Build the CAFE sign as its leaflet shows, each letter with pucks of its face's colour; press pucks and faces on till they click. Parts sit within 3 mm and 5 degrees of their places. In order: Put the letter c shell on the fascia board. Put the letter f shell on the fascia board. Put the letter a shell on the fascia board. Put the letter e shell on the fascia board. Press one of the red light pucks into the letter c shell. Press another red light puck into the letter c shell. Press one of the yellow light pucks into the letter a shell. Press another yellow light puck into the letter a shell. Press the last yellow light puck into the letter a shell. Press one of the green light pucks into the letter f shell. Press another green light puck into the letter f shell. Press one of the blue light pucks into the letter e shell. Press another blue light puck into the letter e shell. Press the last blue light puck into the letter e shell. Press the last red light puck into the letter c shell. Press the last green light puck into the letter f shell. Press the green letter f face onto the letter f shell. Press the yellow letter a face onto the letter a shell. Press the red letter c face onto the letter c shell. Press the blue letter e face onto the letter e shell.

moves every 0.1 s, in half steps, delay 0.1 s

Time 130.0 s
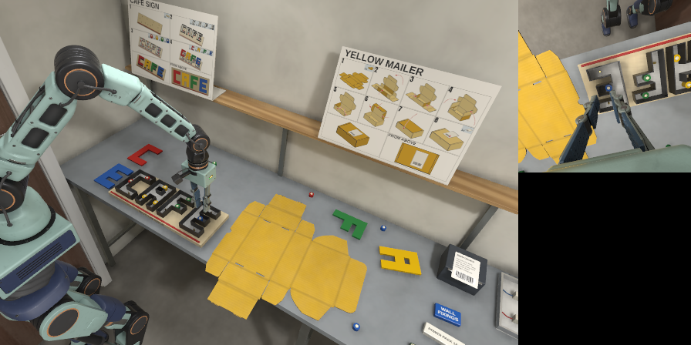C542 R462712447500600500414500551027e408580416

B502481500
B502478500
B502476500
B503473500
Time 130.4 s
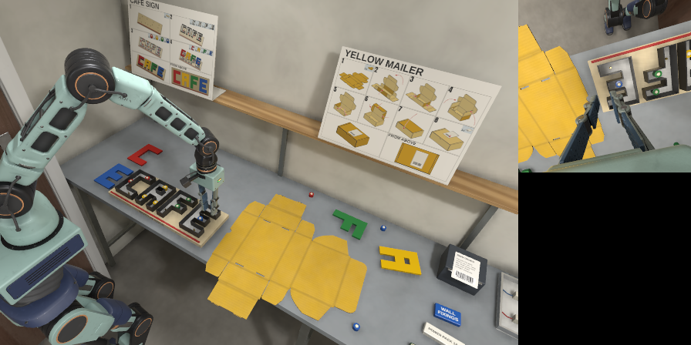C542 R469712443500600500414500551027e415580412

B503471500
B503470501
B503468501
B503467500
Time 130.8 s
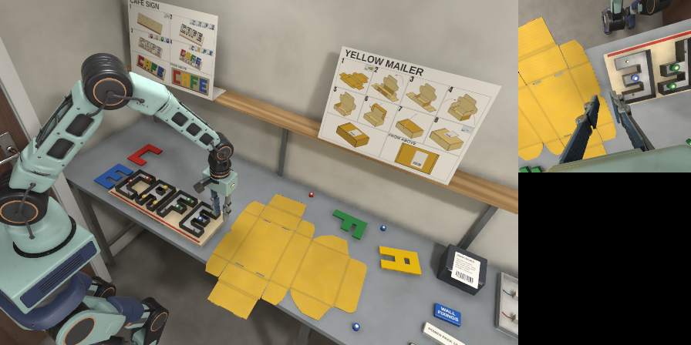C542 R480712438500600500414500551027e427580407

B504465500
B504464500
B504462500
B503462500
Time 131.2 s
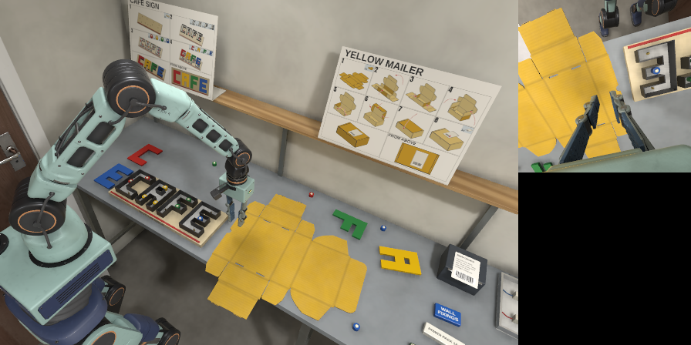C542 R494712432500600500414500551027e440580401

B503462500
B504460500
B504460500
B504460501
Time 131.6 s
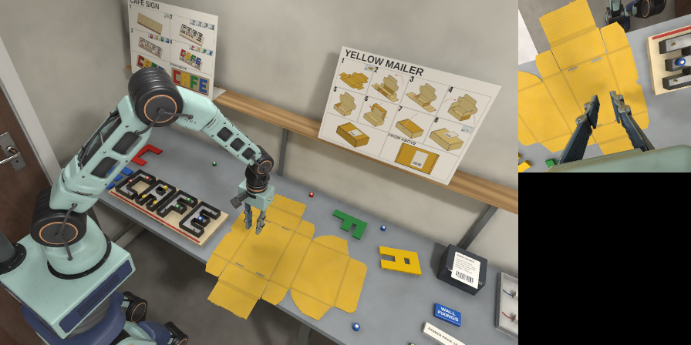C542 R509712424500600500414500551027e456580393

B504461501
B504461500
B504460500
B504461500
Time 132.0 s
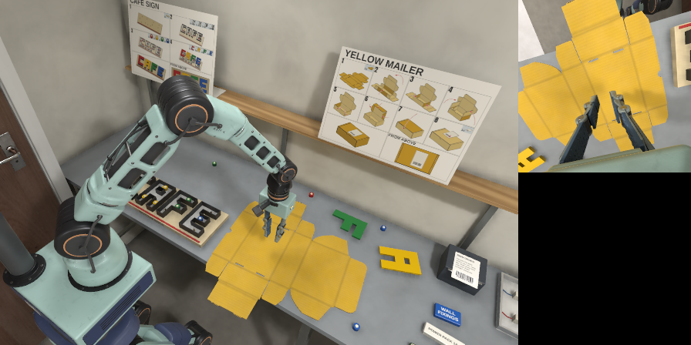C542 R525712417500600500414500551027e471580386

B504463500
B503464500
B503465500
B503465500
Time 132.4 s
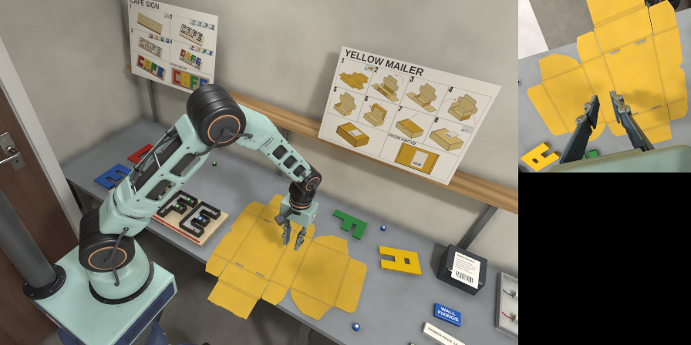C542 R540712410500600500414500551027e486580379

B503467500
B503469500
B503471500
B503473501
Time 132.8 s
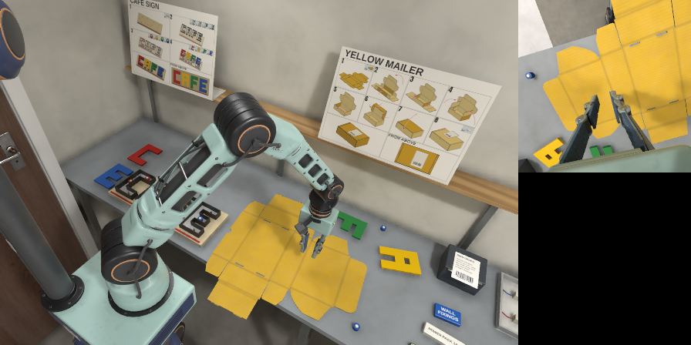C542 R553712403500600500414500551027e500580372

B503475501
B502477500
B502479500
B502482500
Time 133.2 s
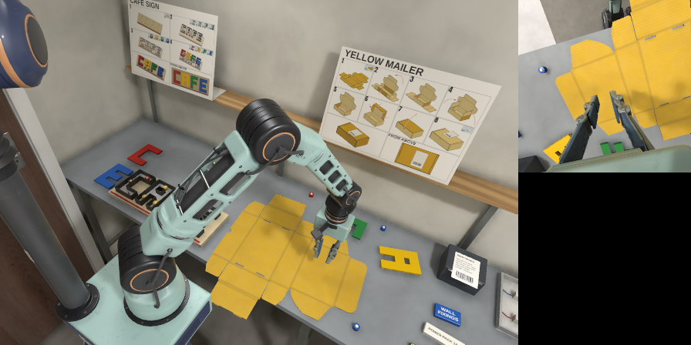C542 R563712399500600500414500551027e510580367

B502484500
B501487500
B501489500
B501492500
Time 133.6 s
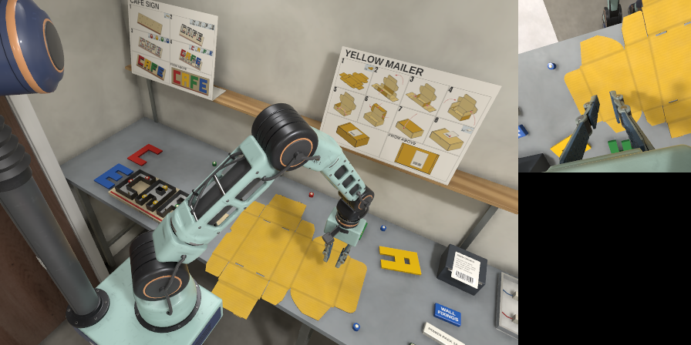C542 R570712396500600500414500551027e516580364

B501495500
hold
hold
hold
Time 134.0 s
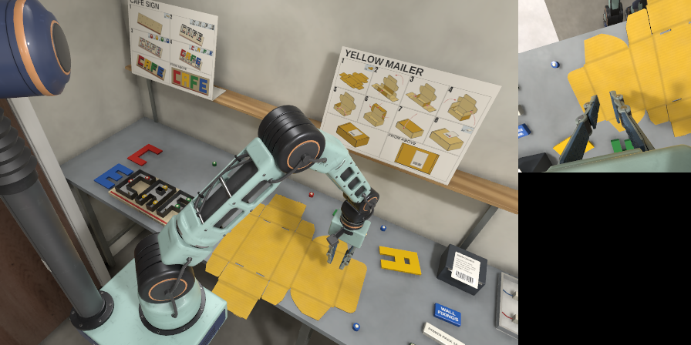C542 R572712395500600500414500551027e518580364

hold
R503496490500500500506
R507496477
R515508456
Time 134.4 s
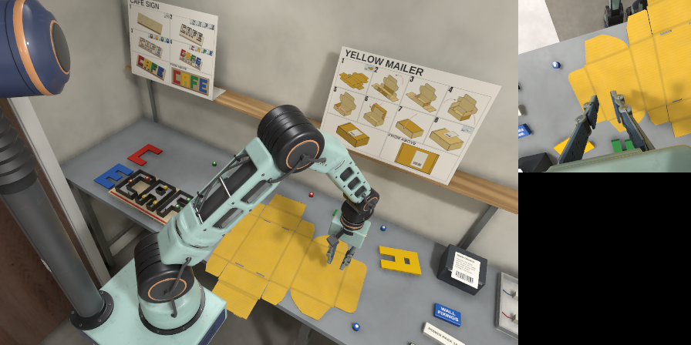C542 R572711394500600500414500551032e518579363

R524522438
R530534423
R533540411
R534542405
